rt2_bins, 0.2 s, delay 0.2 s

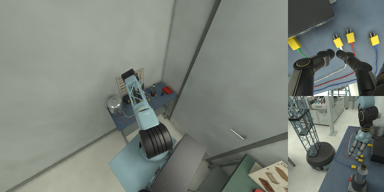R 674 -494 96, 5 -4 -100, -62 -79 0, 2, tips 0 -15 176, 30 124 157, 0 10 178, -30 124 157. Camera -6 145 1221, 45 -47 -75, -72 -69 0

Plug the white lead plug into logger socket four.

0 128 126 125 128 128 114 216 128 122 128 128 128 128 128 133 128 128 128 128
